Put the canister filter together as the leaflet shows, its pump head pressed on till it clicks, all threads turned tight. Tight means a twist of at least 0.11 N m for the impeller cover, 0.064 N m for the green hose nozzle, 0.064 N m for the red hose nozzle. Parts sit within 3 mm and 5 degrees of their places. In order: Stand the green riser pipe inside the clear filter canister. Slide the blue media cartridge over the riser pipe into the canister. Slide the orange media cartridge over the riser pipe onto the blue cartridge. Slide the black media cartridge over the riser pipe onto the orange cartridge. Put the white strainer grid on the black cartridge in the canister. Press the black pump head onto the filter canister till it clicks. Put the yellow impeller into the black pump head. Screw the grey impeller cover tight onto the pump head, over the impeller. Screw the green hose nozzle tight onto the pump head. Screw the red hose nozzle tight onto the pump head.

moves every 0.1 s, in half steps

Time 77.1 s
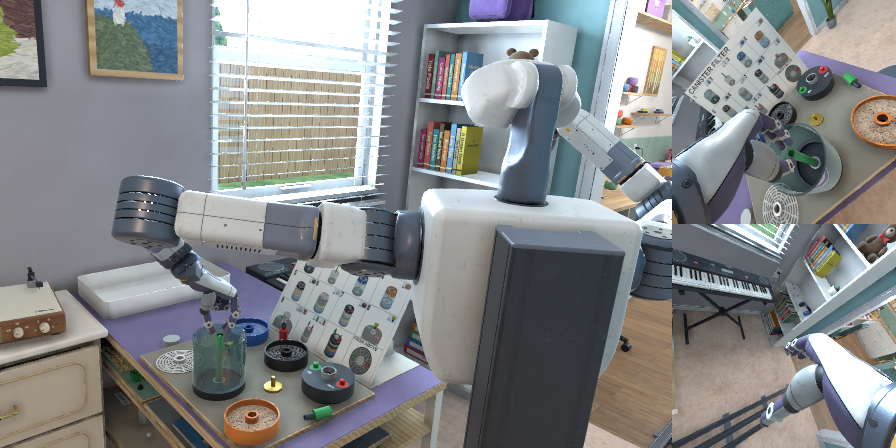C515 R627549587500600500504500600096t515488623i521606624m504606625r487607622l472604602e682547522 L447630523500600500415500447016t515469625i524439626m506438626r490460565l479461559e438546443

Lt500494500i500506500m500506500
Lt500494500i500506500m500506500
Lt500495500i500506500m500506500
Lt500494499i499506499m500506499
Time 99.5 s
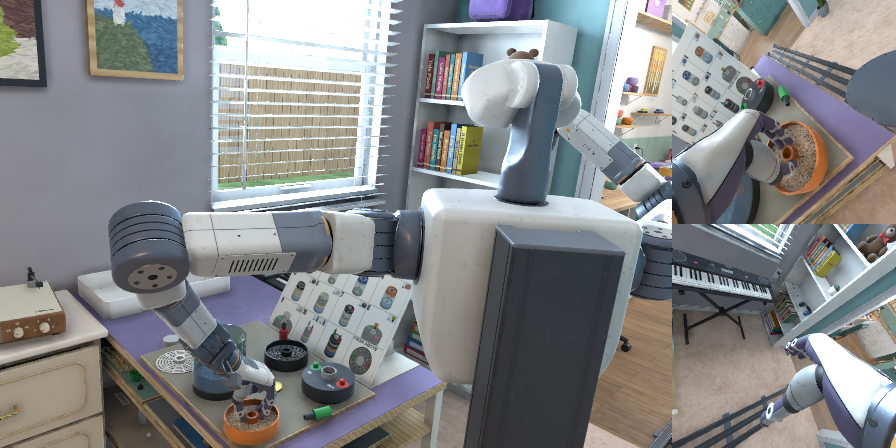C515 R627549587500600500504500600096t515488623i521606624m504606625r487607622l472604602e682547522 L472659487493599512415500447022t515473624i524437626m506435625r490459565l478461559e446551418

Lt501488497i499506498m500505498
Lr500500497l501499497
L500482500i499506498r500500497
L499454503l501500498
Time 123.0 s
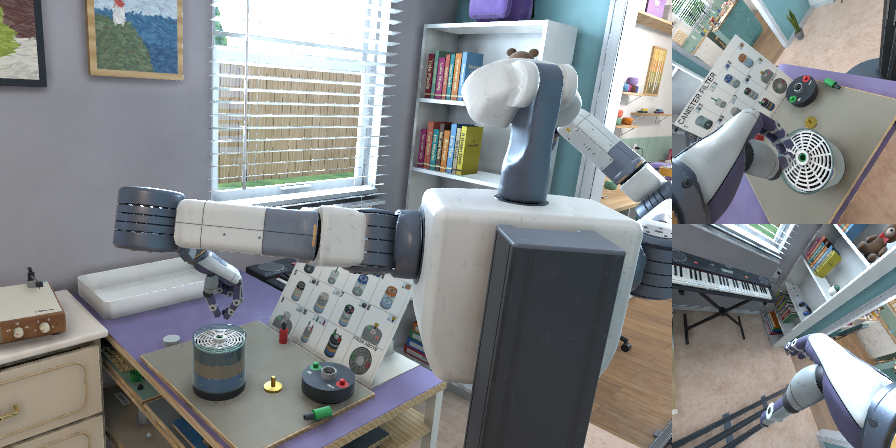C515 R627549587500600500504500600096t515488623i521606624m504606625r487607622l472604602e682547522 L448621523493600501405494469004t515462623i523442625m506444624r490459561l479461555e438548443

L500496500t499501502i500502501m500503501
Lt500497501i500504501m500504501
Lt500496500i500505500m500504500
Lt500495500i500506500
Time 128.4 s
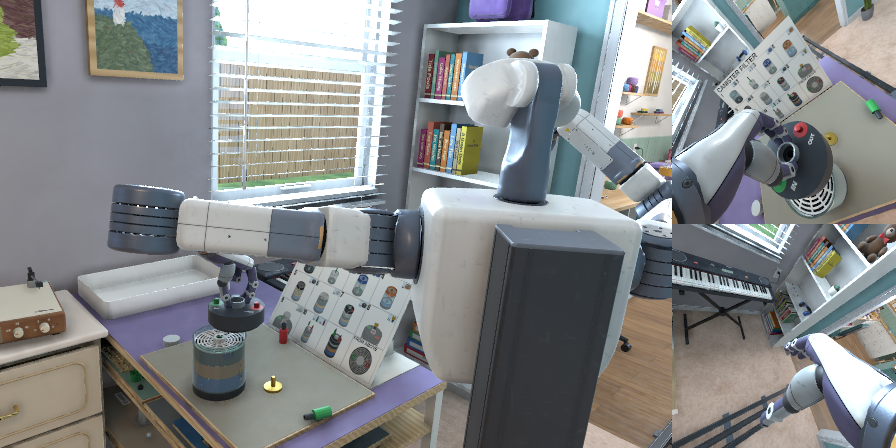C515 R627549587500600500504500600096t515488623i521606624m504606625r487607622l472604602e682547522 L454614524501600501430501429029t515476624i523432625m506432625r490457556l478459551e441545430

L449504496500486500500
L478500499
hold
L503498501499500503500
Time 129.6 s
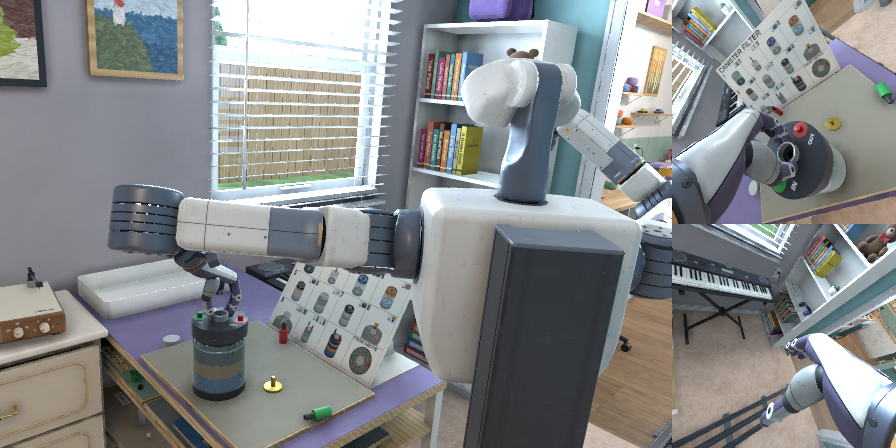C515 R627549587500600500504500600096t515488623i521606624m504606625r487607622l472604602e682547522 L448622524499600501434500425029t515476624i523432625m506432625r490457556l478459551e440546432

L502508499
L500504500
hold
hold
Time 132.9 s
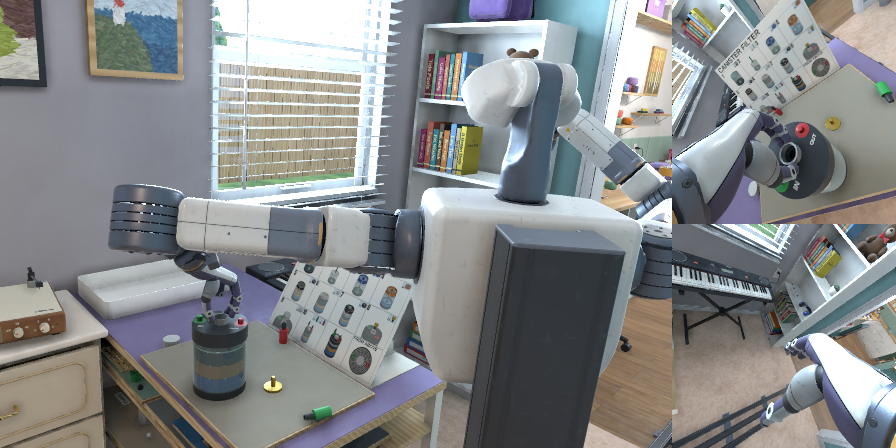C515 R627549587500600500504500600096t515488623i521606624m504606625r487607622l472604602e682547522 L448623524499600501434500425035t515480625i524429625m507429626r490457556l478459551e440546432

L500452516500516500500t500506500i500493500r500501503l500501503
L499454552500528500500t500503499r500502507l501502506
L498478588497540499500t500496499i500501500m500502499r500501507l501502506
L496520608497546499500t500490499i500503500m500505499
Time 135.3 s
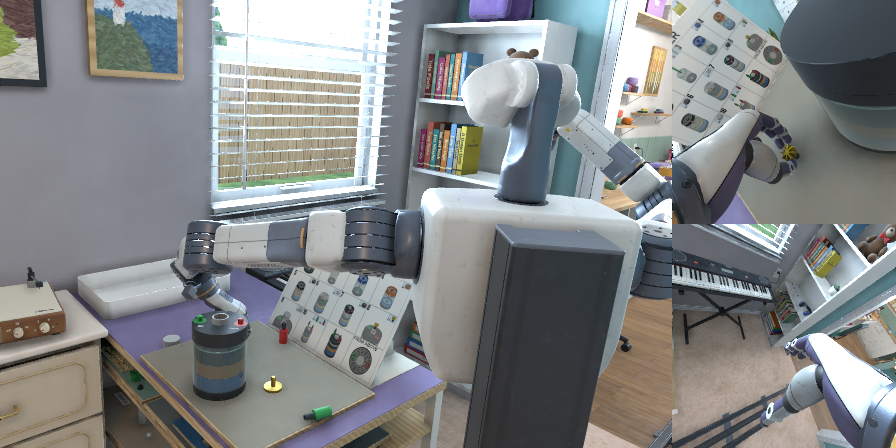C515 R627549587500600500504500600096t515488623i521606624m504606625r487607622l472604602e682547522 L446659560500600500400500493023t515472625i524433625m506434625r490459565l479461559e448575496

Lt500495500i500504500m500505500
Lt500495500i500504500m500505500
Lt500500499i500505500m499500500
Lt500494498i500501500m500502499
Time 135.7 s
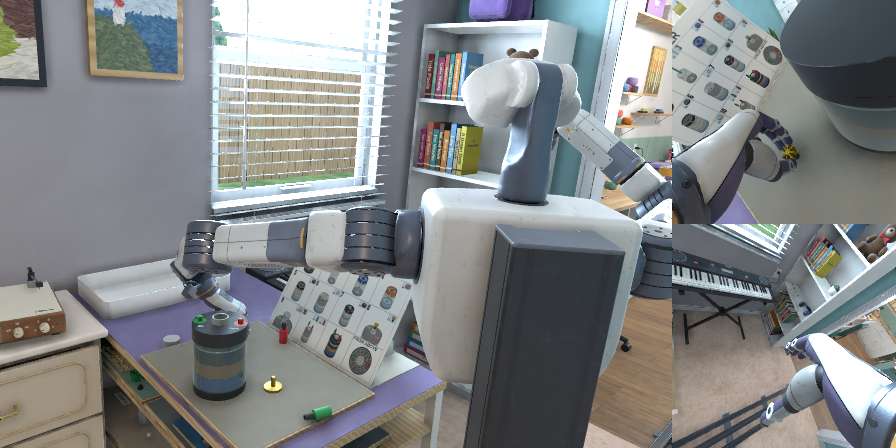C515 R627549587500600500504500600096t515488623i521606624m504606625r487607622l472604602e682547522 L446659560500600500400500493020t515472625i524436626m506436626r490459565l479461559e448575496

Lt500492497i499501499r500500497l500500498
Lt500493498i499500499
Lt500495499i499502499r500500497l501500497
Lm500503499r500500498l501499498
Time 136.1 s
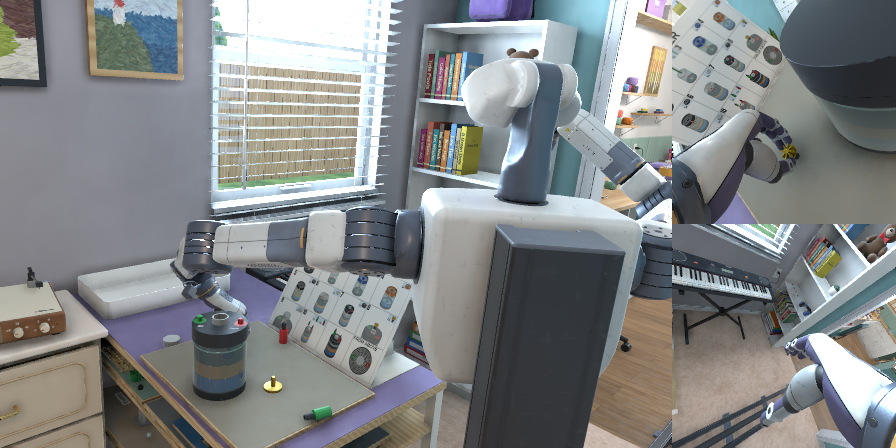C515 R627549587500600500504500600096t515488623i521606624m504606625r487607622l472604602e682547522 L446659560500600500400500493019t515470624i524434625m507436626r490459562l479461557e448575496

L500482500500496500500
L501452497500490500500
L499414491500480500500
L500388481500472500500
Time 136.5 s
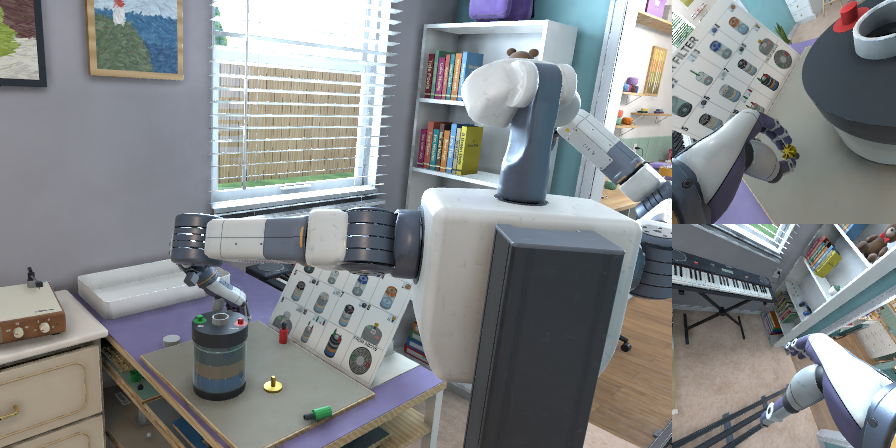C515 R627549587500600500504500600096t515488623i521606624m504606625r487607622l472604602e682547522 L446648559500600499401500484019t515470624i523435625m507436625r490459562l479460556e444570490

L501372474502464499500t501495499r500499499l500500499
L503366470502462499500
L501370467499462498500t501494499
L500372462499462498500r500500499
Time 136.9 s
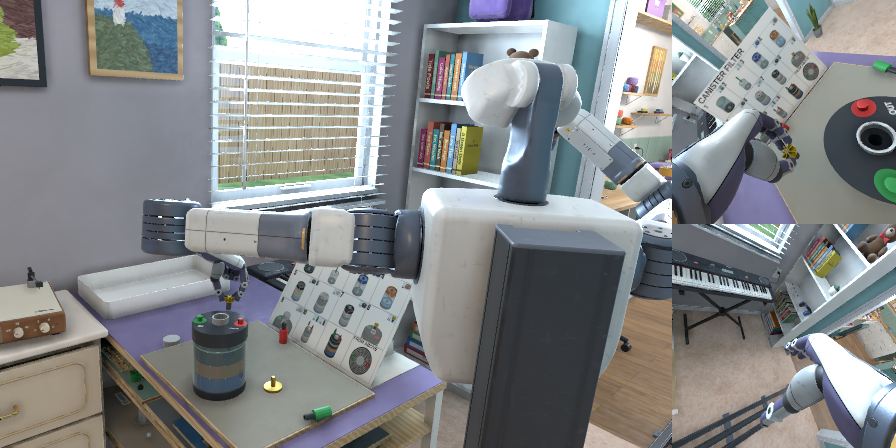C515 R627549587500600500504500600096t515488623i521606624m504606625r487607622l472604602e682547522 L446621553500600500409500459019t516470624i523435625m507436625r490458561l479460555e437559471

L502390442499462498500i500503500m499504499l500499499
L504414414499462498500e497470373
L504442387499462498500i500504499r499500499e510474356
L506468375499464498500
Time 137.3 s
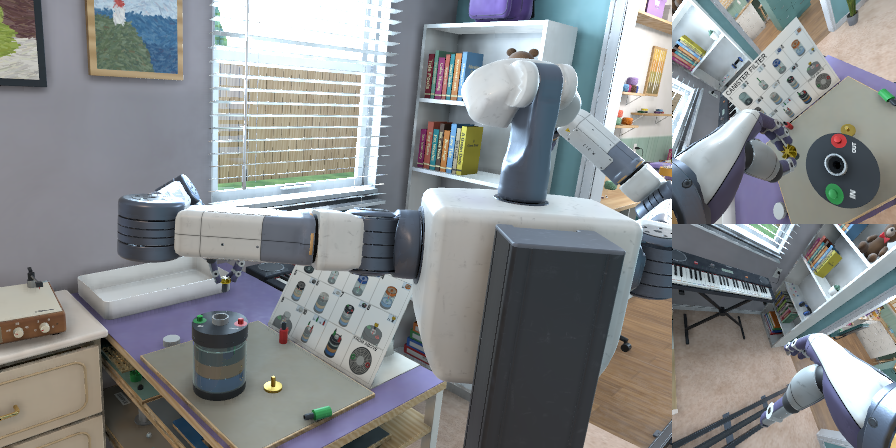C515 R627549587500600500504500600096t515488623i521606624m504606625r487607622l472604602e682547522 L447605535500600500423500436018t516470625i524435625m506437626r490459560l478459554e437552446

L504500395500468500500
L504534437500474500500
L501544478499482498500
L499530498t500495499i499502500m501502499
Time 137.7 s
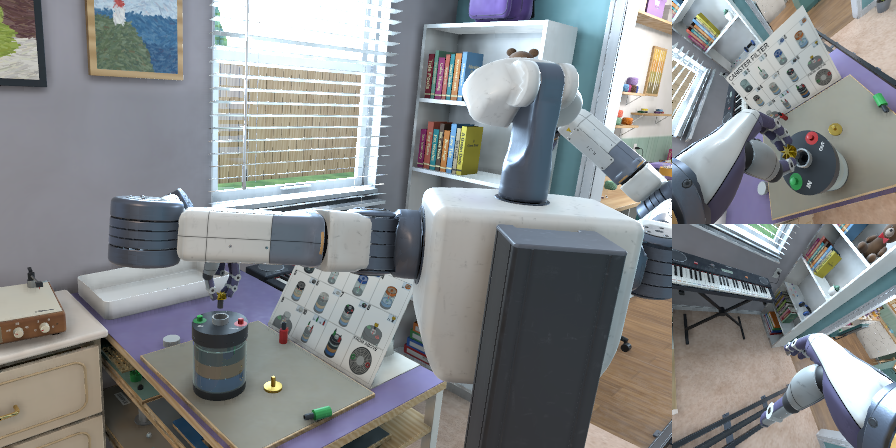C515 R627549587500600500504500600096t515488623i521606624m504606625r487607622l472604602e682547522 L448610523500600500434500425018t516470625i524435625m506437625r490459559l478459554e441548429

L499510503
Lr500500501
Lm500502499l501501501
hold
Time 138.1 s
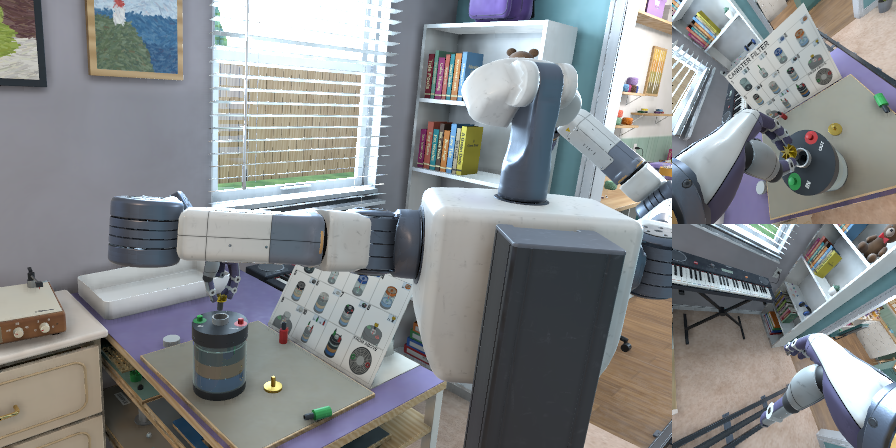C515 R627549587500600500504500600096t515488623i521606624m504606625r487607622l472604602e682547522 L448611523500600500434500424019t516470625i524435626m507437625r490459560l479460554e441548429

hold
hold
L499500503
hold
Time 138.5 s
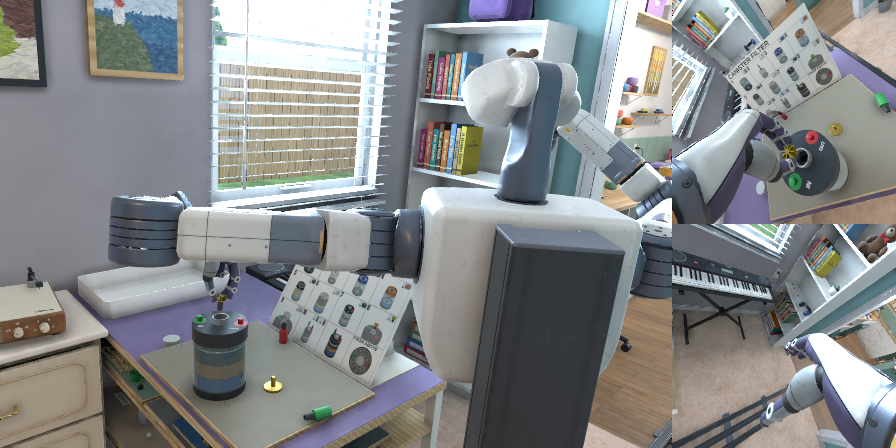C515 R627549587500600500504500600096t515488623i521606624m504606625r487607622l472604602e682547522 L447611524500600500434500425019t516470625i524435626m506437625r490459560l479460555e441548429

L500500500i500503499
hold
Lt500494499
L500504500m500503499r500500499l500500499
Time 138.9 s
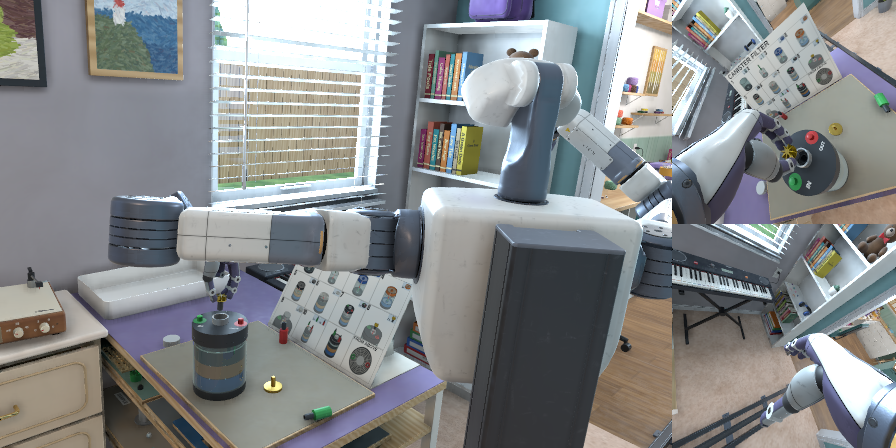C515 R627549587500600500504500600096t515488623i521606624m504606625r487607622l472604602e682547522 L447611524500600500434500425019t515470625i524435625m506437625r490459560l479460555e441548429

L499518498
L497534499t501494498
L497536499502500499500l500499500
L498530501
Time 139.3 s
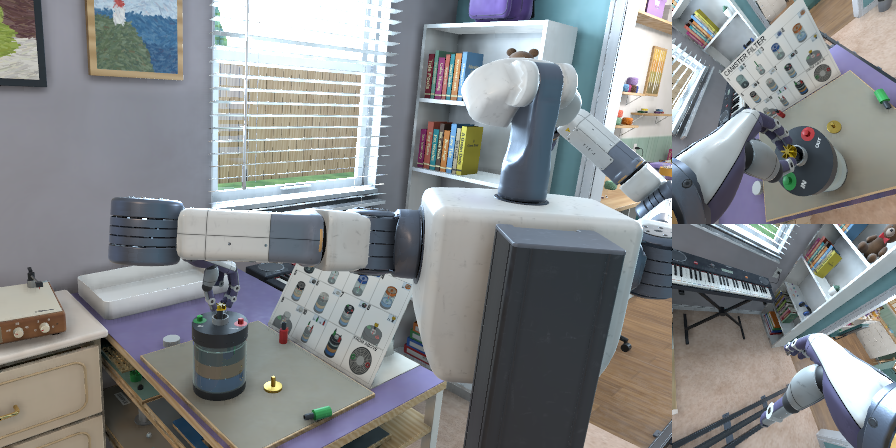C515 R627549587500600500504500600096t515488623i521606624m504606625r487607622l472604602e682547522 L447617524501600500434501425019t516470624i524435625m506437625r490459560l478460554e441549430

L500524500
L500522500
hold
hold
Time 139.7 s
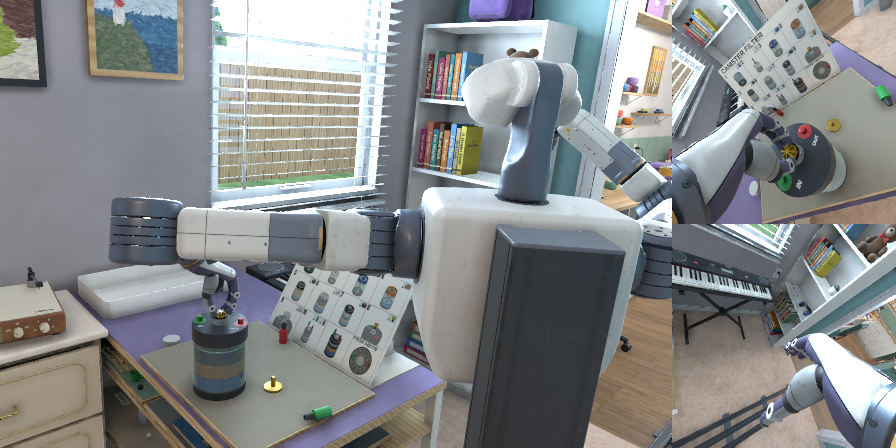C515 R627549587500600500504500600096t515488623i521606624m504606625r487607622l472604602e682547522 L447620524501600500434501425019t516470624i524435625m506437625r490459560l478459554e440549431

hold
hold
hold
L499500498
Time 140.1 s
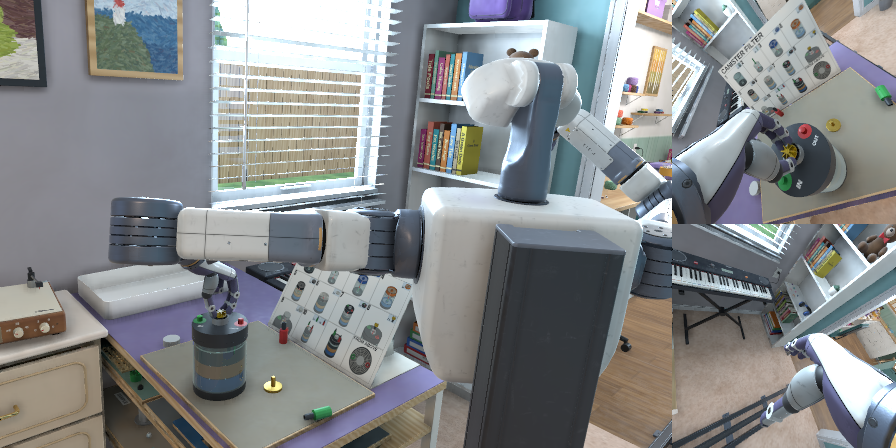C515 R627549587500600500504500600096t515488623i521606624m504606625r487607622l472604602e682547522 L447620524501600500434501425019t516470624i524435625m506437625r490459560l478459554e440549431

L501500497
hold
hold
hold
Lt500497499i500502499m500502499
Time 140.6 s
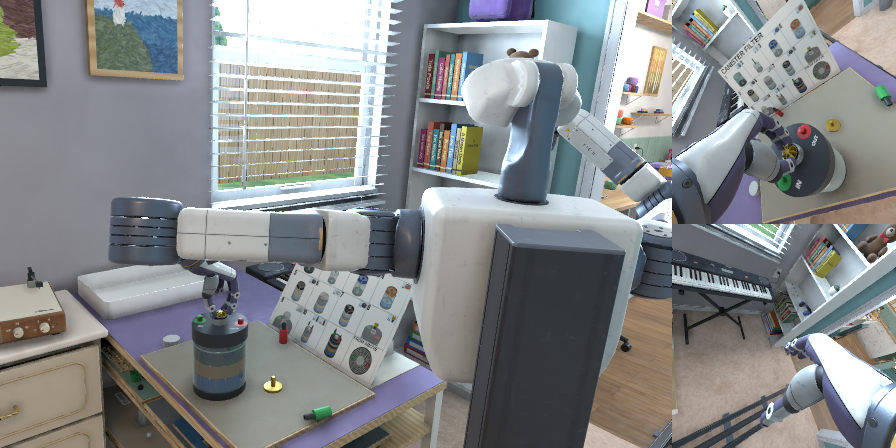C515 R627549587500600500504500600096t515488623i521606624m504606625r487607622l472604602e682547522 L447620523501600501434501425019t516470624i524435625m506437625r490459560l478459554e441549430

L499498498t500501500i500501500m500501500
Lt500502500i500498500m500498500
L500498500t500504500i500495500m500495500
Lt500507500i500492500m500491500r500500502l500500501
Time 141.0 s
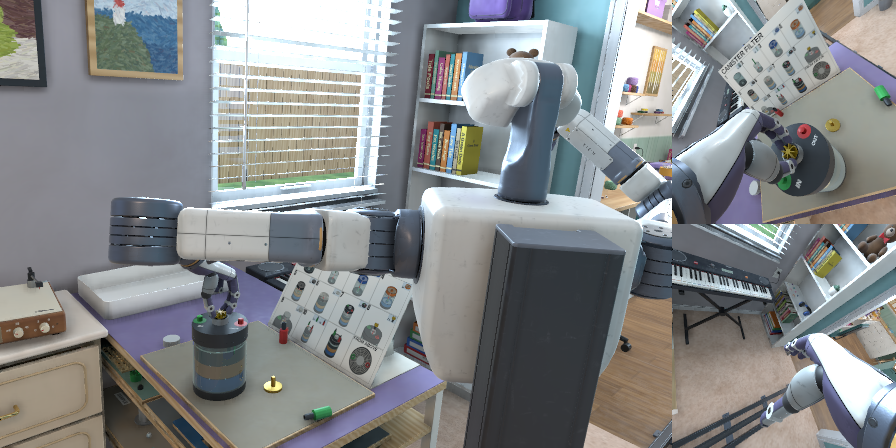C515 R627549587500600500504500600096t515488623i521606624m504606625r487607622l472604602e682547522 L447620523501600500434501425023t516472624i524433625m506435625r490459560l478459554e441549430

Li500495500m500493500r500501503l500500502
Li500498500r500502503
Lr500501503l500500502
hold
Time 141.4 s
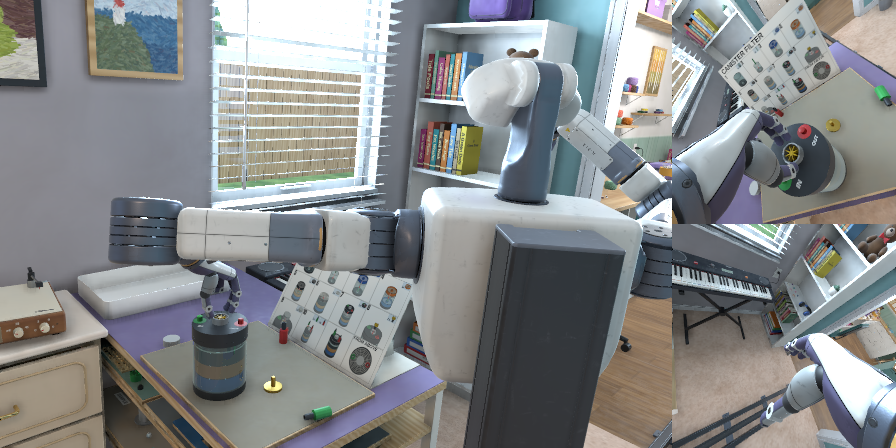C515 R627549587500600500504500600096t515488623i521606624m504606625r487607622l472604602e682547522 L447620523501600500434501425035t516478624i524428625m507428625r490460563l478459557e441549430

Lt499500500m500501500r500500502l500500502
L496484505499490498500t499511500i499489500m500489500r500500502
L492460510499474498500t500512500
L476454529500450500500t500510500r500499501l501502502
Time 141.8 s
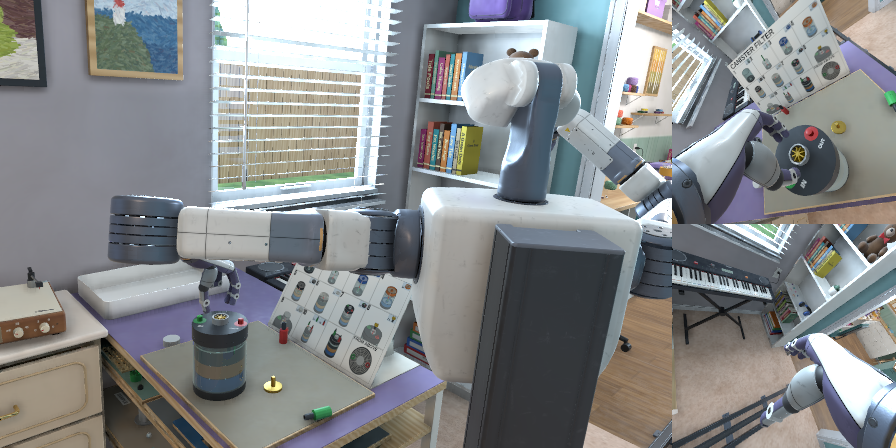C515 R627549587500600500504500600096t515488623i521606624m504606625r487607622l472604602e682547522 L446615525501600500444501417054t515487625i523419625m507419625r490460566l478459558e441548429

L452474555501426502500i500497500
L438500575500414500500l501501500e490482537
L439520577500416500500l501500500
L443530572500420500500
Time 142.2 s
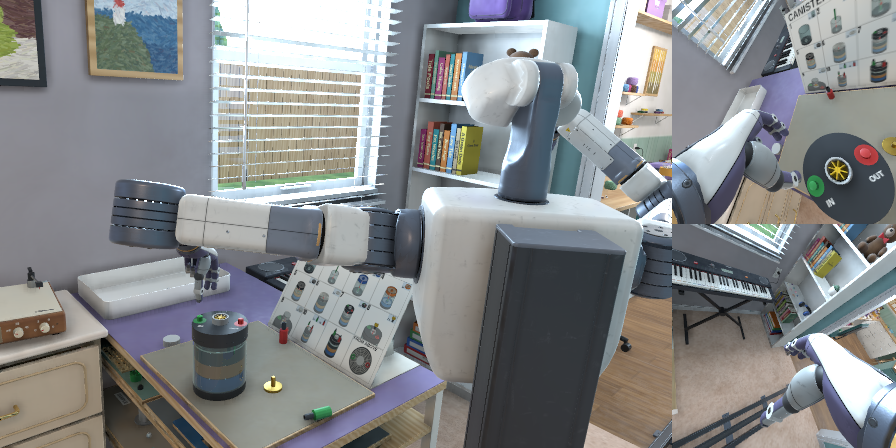C515 R627549587500600500504500600096t515488623i521606624m504606625r487607622l472604602e682547522 L435615538501600500497500400058t515490625i523417626m507417625r490460566l479461559e440544435

L449538562501424502500
L454546556501426502500
L457554552501428502500e486540562
L453566554498420501500
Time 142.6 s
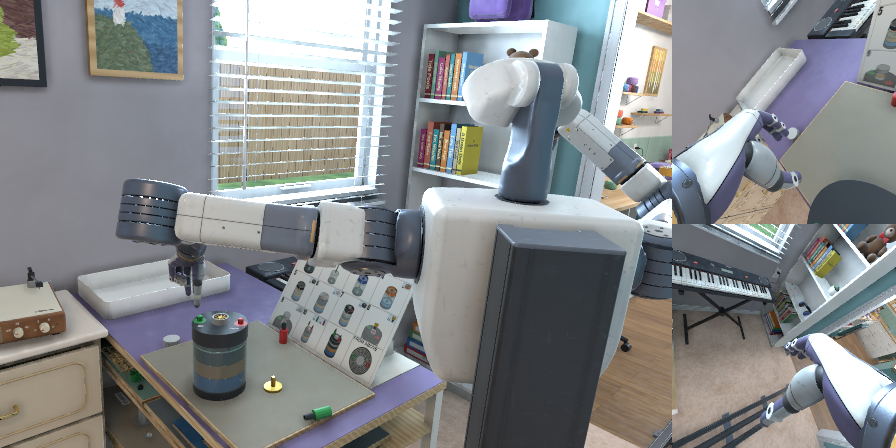C515 R627549587500600500504500600096t515488623i521606624m504606625r487607622l472604602e682547522 L425625549501600500546500411058t515490625i523417626m507417625r490460566l479461559e437547448

L447578563499408503500
L445586567499400503500
L442588570499396503500
L446582566499402503500
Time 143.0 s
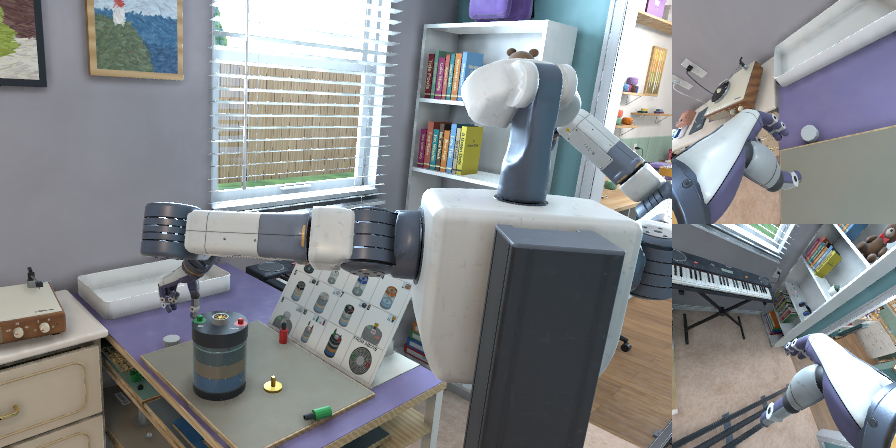C515 R627549587500600500504500600096t515488623i521606624m504606625r487607622l472604602e682547522 L414641563501600501592499460058t515490625i523417626m507417625r490460566l479461559e437561471

L453574557499412503500
L457568549498422501500e559566631
L465556542498432501500
L471544537498444501500
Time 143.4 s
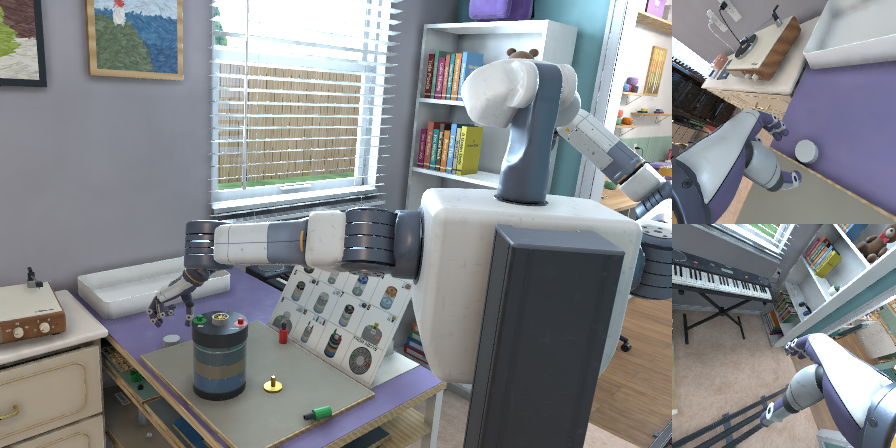C515 R627549587500600500504500600096t515488623i521606624m504606625r487607622l472604602e682547522 L406654573501600501599499511058t515490625i523417626m507417625r490460566l479461559e448574496

L483530522498462501500
L494514509
L498502501
hold
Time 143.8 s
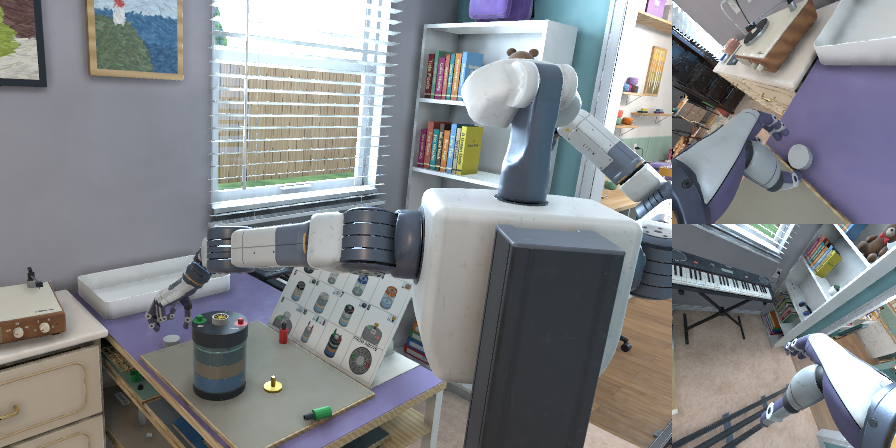C515 R627549587500600500504500600096t515488623i521606624m504606625r487607622l472604602e682547522 L404657575500600500598500522058t515490625i523417626m507417625r490460566l479461559e456579506

hold
L500522500
L499544503t500495500i500505500m500505500
L501552502
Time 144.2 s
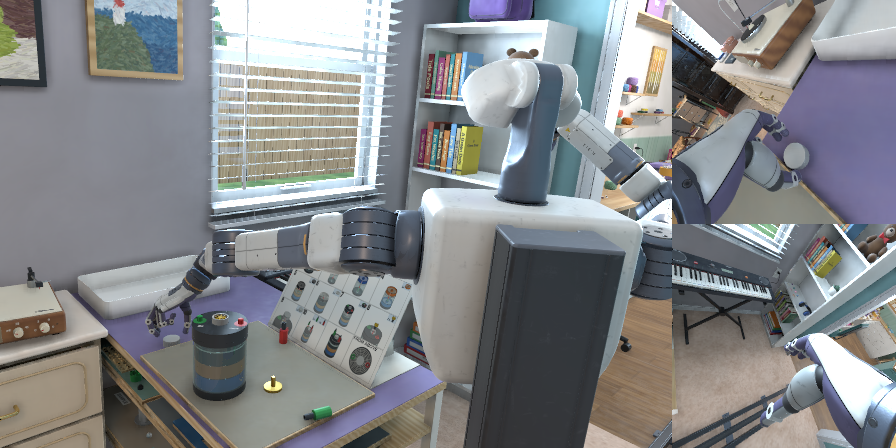C515 R627549587500600500504500600096t515488623i521606624m504606625r487607622l472604602e682547522 L404662575500600500598500522053t515488625i524419626m507419625r490460566l479461559e458582508

L500542500i500505500m500505500
L499524498t500496500i500505500m500505500
Lt500496500i500505500m500505500
Lt500496500i500505500m500505500
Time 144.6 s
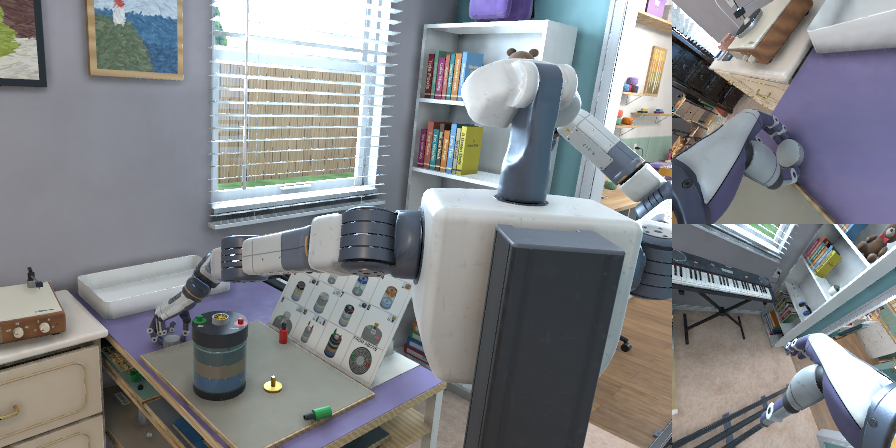C515 R627549587500600500504500600096t515488623i521606624m504606625r487607622l472604602e682547522 L404666575500600500598500522042t515483625i524426626m506426625r490460566l479461559e462585511

Lt500496500i500505500m500505500
Lt500501500i500503500m500505500
Lt500496499m500501499
Lt501489498i500503499m500503498r500500498l500500498
Lt501483497i499506499m500504498r500500497
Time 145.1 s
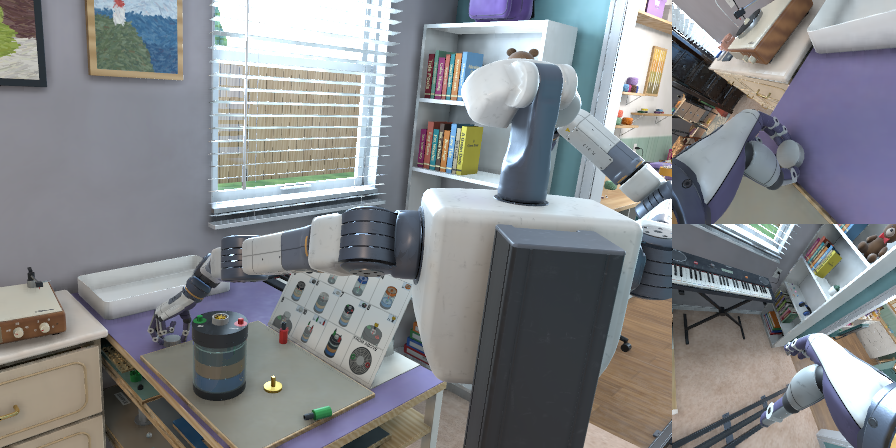C515 R627549587500600500504500600096t515488623i521606624m504606625r487607622l472604602e682547522 L404666575500600500598500522041t515484624i524428626m507428625r490460566l479461559e462585511

Li499507498m500506498l501500497
L500484500i499508498m499508498r500500497
L503458498500498500500r500500497l501499498
L509430488500496500500t501485498l500500498
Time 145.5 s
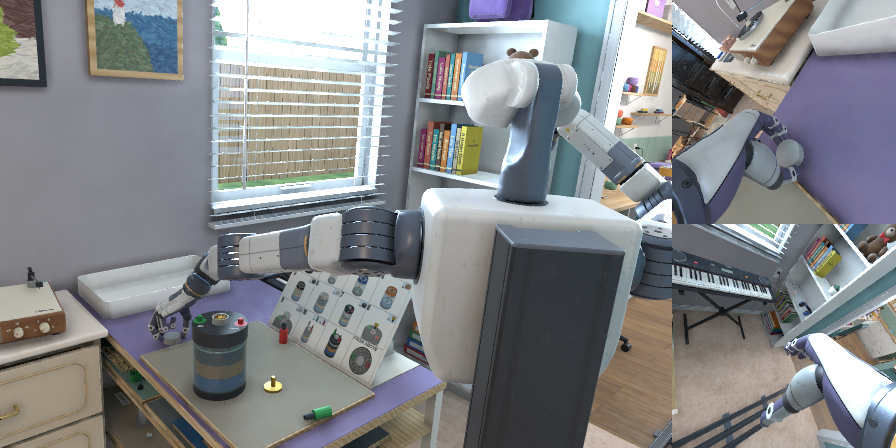C515 R627549587500600500504500600096t515488623i521606624m504606625r487607622l472604602e682547522 L405663575500600500597500522038t515481624i524428625m506428625r490460562l479460556e460583509

L522410470500496500500r500500497l500500498
L536400455500494500500e430434421
L551398438500492500500r500499497l500499498e437436416
L562400429499492498500e447438413
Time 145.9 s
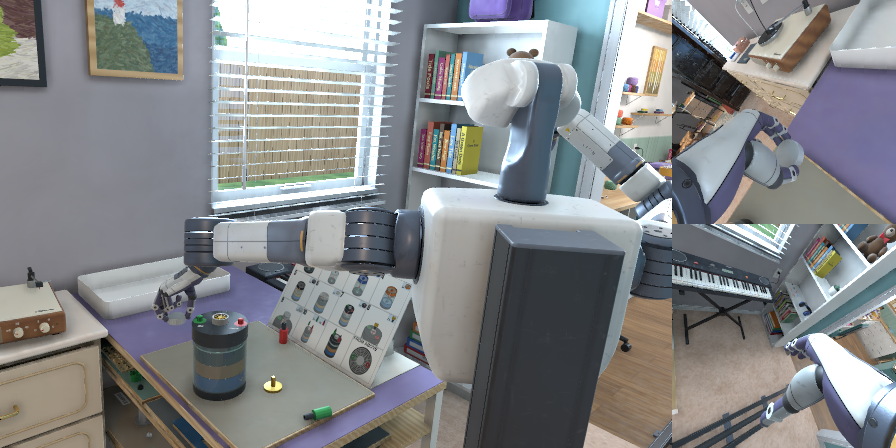C515 R627549587500600500504500600096t515488623i521606624m504606625r487607622l472604602e682547522 L411644567499600501596500526038t515482625i524428625m506428625r490460559l479460554e446571494

L564398424499492498500
L563402426499492498500r500499498l500499498
L563400426499490498500
L565406423498490497500
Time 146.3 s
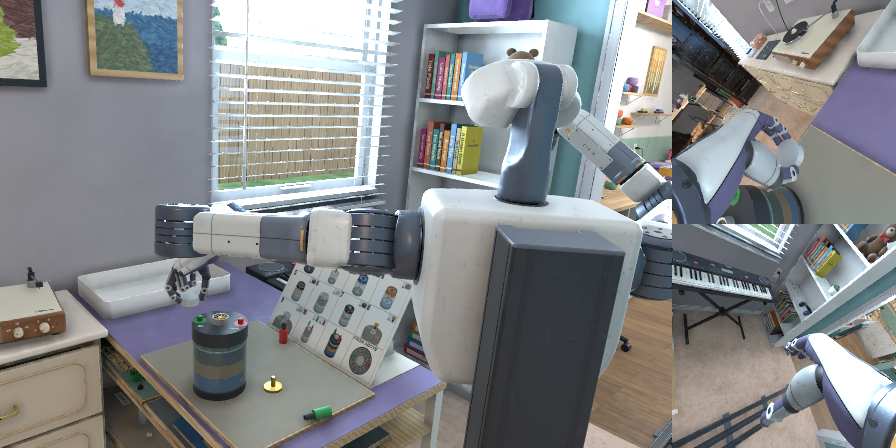C515 R627549587500600500504500600096t515488623i521606624m504606625r487607622l472604602e682547522 L424624552499600501595501532038t515482625i524428625m506428625r490458557l478459551e439561478

L571418417498492497500r499499499
L578436408499492498500
L583458402499492498500
L579484407497492499500
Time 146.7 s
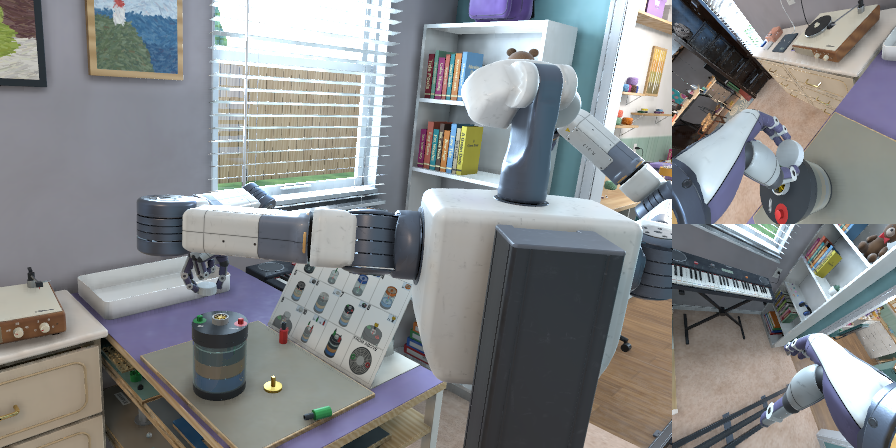C515 R627549587500600500504500600096t515488623i521606624m504606625r487607622l472604602e682547522 L439610534500600501593500537038t515482625i524428625m506428625r490458556l478459551e436556465

L561510430496492498500
L538524455
L516518481
L506508494
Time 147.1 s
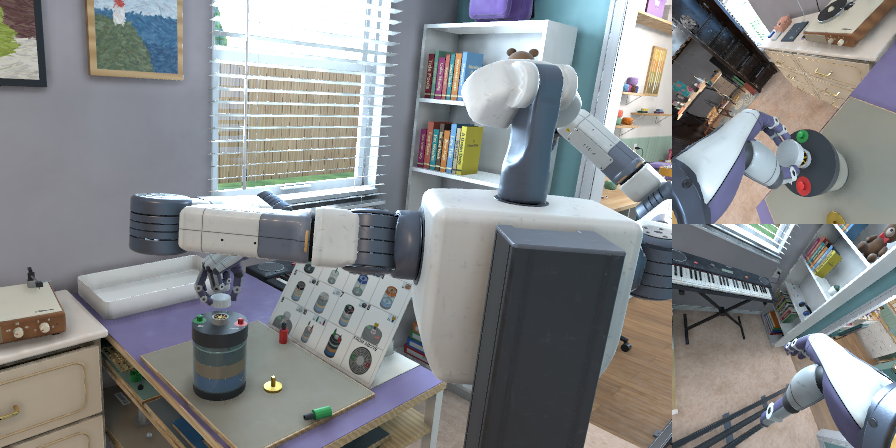C515 R627549587500600500504500600096t515488623i521606624m504606625r487607622l472604602e682547522 L447612523500600500592500540038t515482625i524428625m506428625r490458556l478459551e436554460

hold
hold
hold
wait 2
L499502503
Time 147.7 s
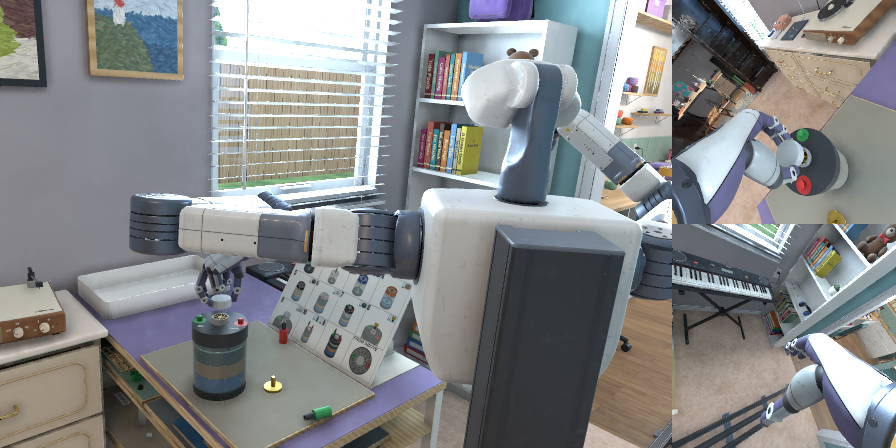C515 R627549587500600500504500600096t515488623i521606624m504606625r487607622l472604602e682547522 L448613523501600500591500540038t515482625i524428625m506428625r490458556l478459551e436554460

Lt500485497m501506499r500499500
hold
hold
L499516498
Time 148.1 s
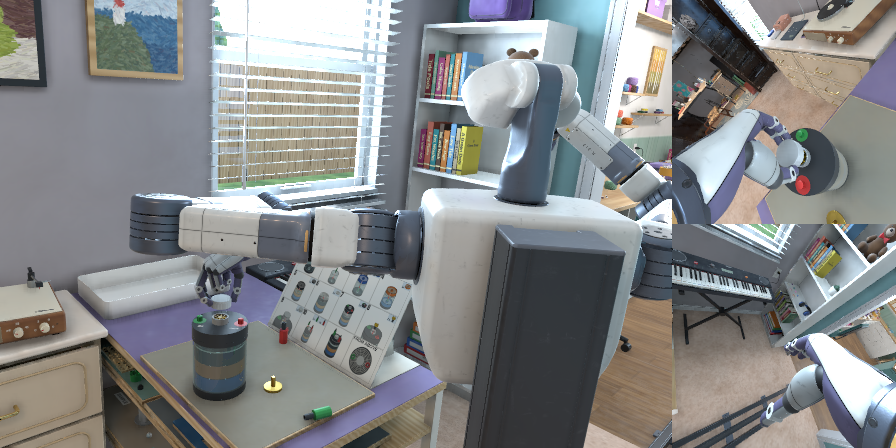C515 R627549587500600500504500600096t515488623i521606624m504606625r487607622l472604602e682547522 L448613524501600500592500540038t514481624i524428625m507428625r490457556l478459551e436554460

L499532498
L499536498
L500526500
L500520500501500502500
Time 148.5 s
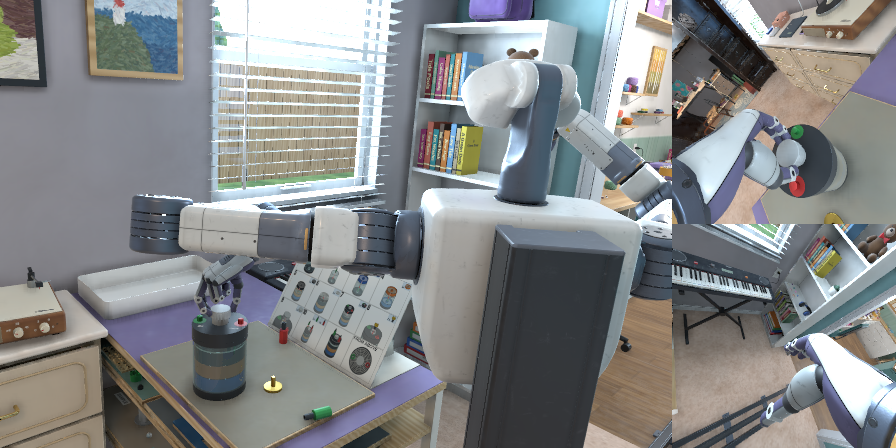C515 R627549587500600500504500600096t515488623i521606624m504606625r487607622l472604602e682547522 L447619523500600499592500540038t514481624i524428625m507428625r490457556l478459551e436555461

L500516500
L500514500
L500512500t502485497m499508498
hold
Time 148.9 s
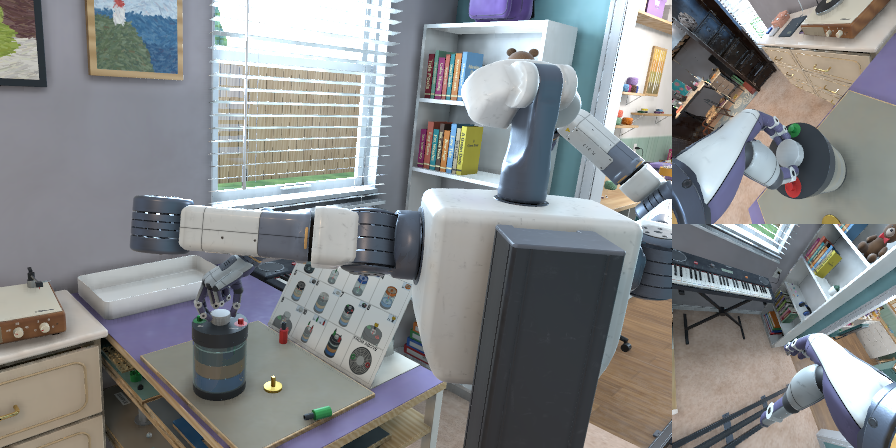C515 R627549587500600500504500600096t515488623i521606624m504606625r487607622l472604602e682547522 L447622523500600500591500540038t514481624i524428625m506428625r490457556l478459551e436555462

hold
L500502500500532500500
L500504500499568498500
L499502498500598500500
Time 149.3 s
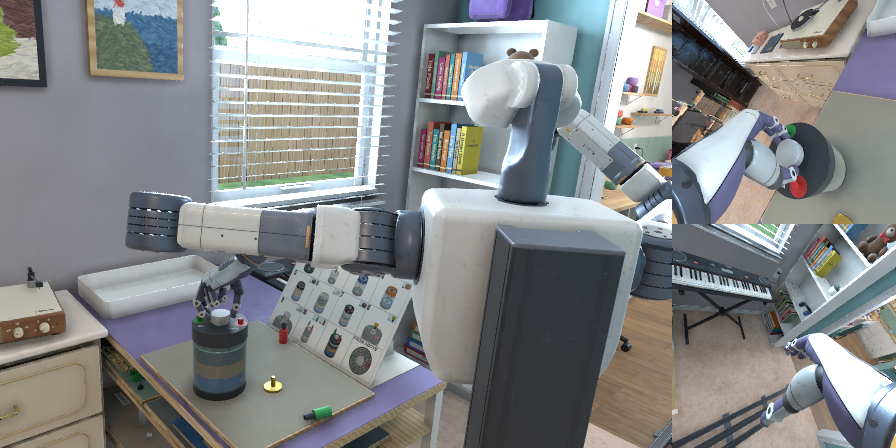C515 R627549587500600500504500600096t515488623i521606624m504606625r487607622l472604602e682547522 L447622524500600500599500513038t515481624i524428625m506428625r490457556l478459551e436553457

L497504499500614500500e509454396
L498504501500622500500
L500502500500624500500
L500502500500620500500
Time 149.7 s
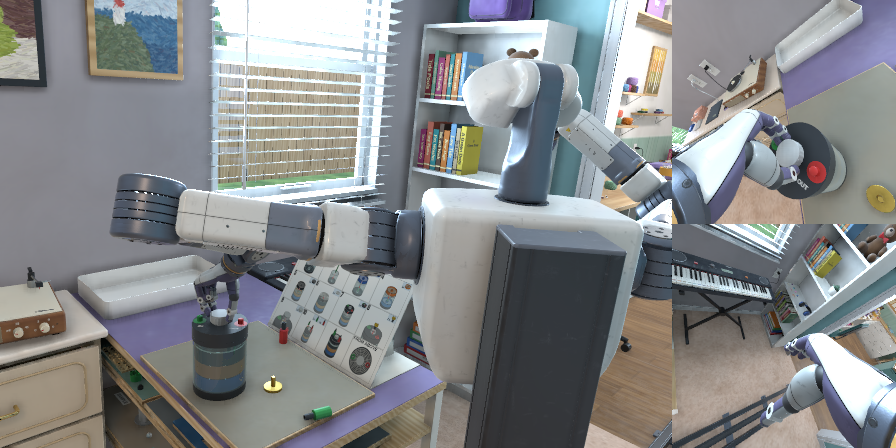C515 R627549587500600500504500600096t515488623i521606624m504606625r487607622l472604602e682547522 L447622524500600499577500436038t516481624i524428625m506428625r490457556l478459551e439543438

L500504500500616500500
L500504500502598499500
L501502497502578499500
L499502498502560499500e511448514
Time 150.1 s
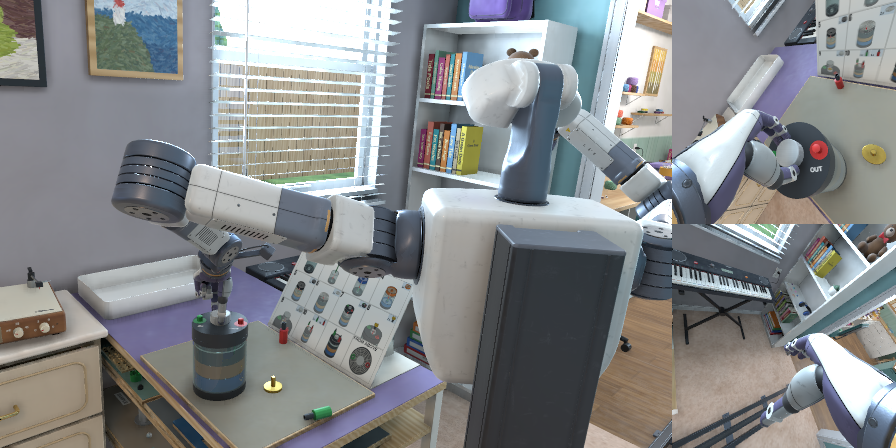C515 R627549587500600500504500600096t515488623i521606624m504606625r487607622l472604602e682547522 L447622524500600499525499403038t516481624i524427625m506428625r490457556l478459551e444531430

L502504499500550500500
L499502498500544500500e507452538
L497502499500536500500
L497502499500532500500
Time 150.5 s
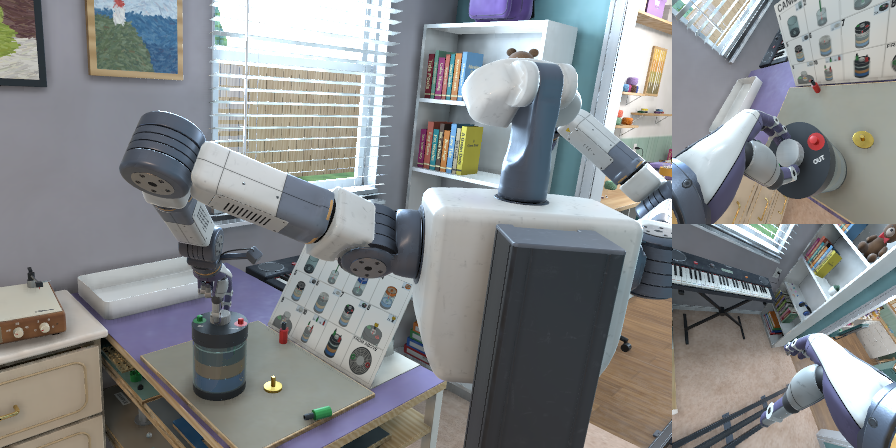C515 R627549587500600500504500600096t515488623i521606624m504606625r487607622l472604602e682547522 L447622524500600499499499400038t516481624i524428625m506428625r490457556l478459551e445523436

L497502499500532500500
L497502499500538500500
L497504499500548500500t499485498
L500504500500560500500
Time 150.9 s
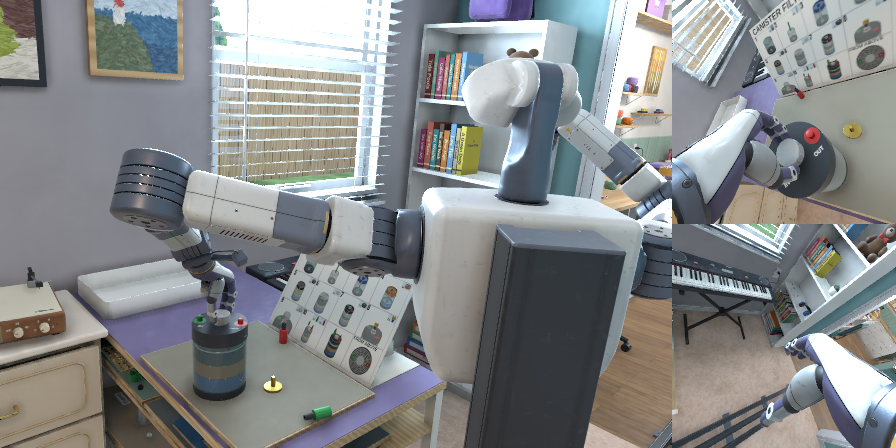C515 R627549587500600500504500600096t515488623i521606624m504606625r487607622l472604602e682547522 L447622524499600500468500405038t516481624i524427625m506428625r490457556l478459551e443534430

L500502500499572498500
L500504500499588498500
L498504501500606500500
L500504500500618500500
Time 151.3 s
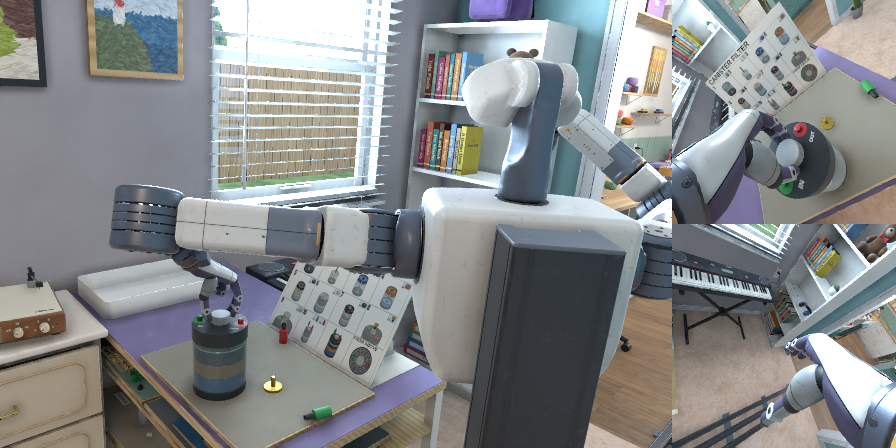C515 R627549587500600500504500600096t515488623i521606624m504606625r487607622l472604602e682547522 L447622524500600501418500443038t516481625i524427625m506428625r490457556l478459551e439546436

L500504500498622501500
L500504500498622501500
L500504500498622501500
L500504500498622501500t499486497i499509499m501507498
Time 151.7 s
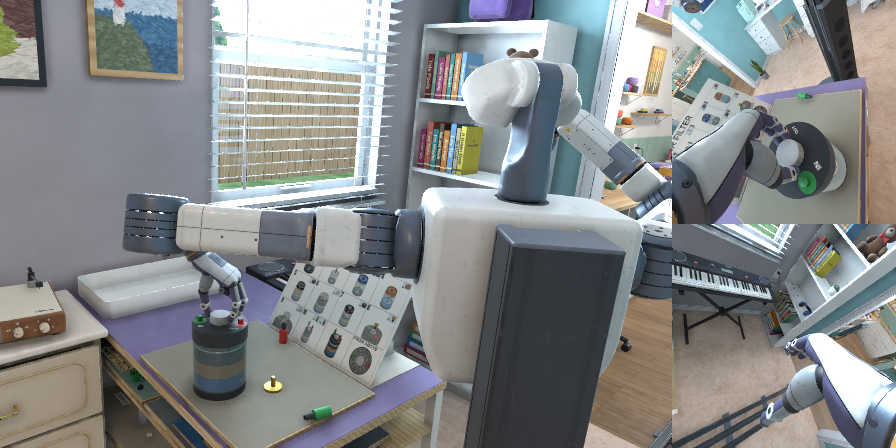C515 R627549587500600500504500600096t515488623i521606624m504606625r487607622l472604602e682547522 L448622524500600501403500524038t515481625i524428625m506428625r490457556l478459551e436553454

L500504500498622501500
L500504500498618501500
L500504500498612501500
L498504501498596501500
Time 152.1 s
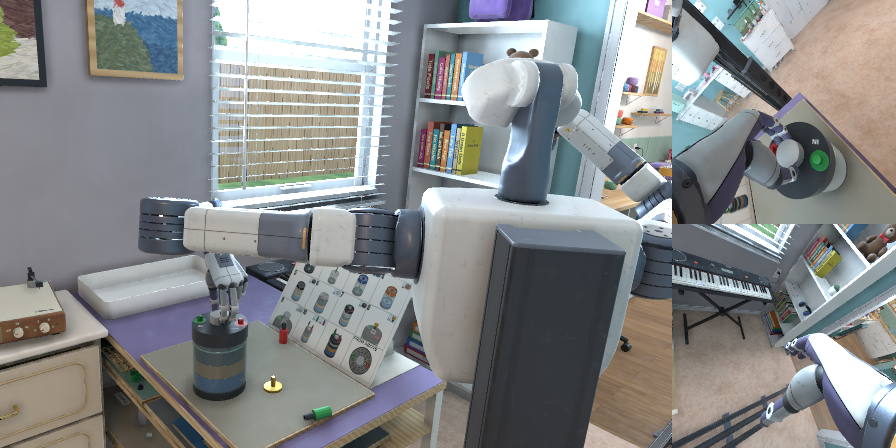C515 R627549587500600500504500600096t515488623i521606624m504606625r487607622l472604602e682547522 L448622524501600501448500586038t515482624i524428625m507428625r490457556l478459551e437557468

L498504501499578503500i499507499
L500504500499554503500t500493499i499503499m500503499
L500504500499532503500t500501500i500500499m499500500
L498504501498516501500t500503500i500498500m500498500
